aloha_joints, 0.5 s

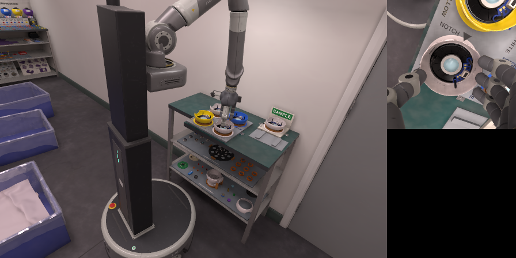R joints 14 46 -4 129 26 7 -82, 425 -114 92, 0 0 -100, 81 59 0, 82, tips 0 -54 176, 30 50 178, 0 51 178, -30 51 178. Torso joints 929. Base. Camera -406 -824 674, 55 65 -53, 79 -60 9
[0.236, 0.800, -0.068, 2.246, 0.453, 0.124, -1.431, 0.54, 0.000, -0.054, 0.176, 0.030, 0.050, 0.178, 0.000, 0.051, 0.178, -0.030, 0.051, 0.178, 0.929, 0.000, 0.000, 0.000]

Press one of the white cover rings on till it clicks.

[0.236, 0.799, -0.069, 2.246, 0.453, 0.125, -1.430, 0.59, 0.000, -0.058, 0.175, 0.030, 0.055, 0.178, 0.000, 0.056, 0.178, -0.030, 0.056, 0.178, 0.929, 0.000, 0.000, 0.000]
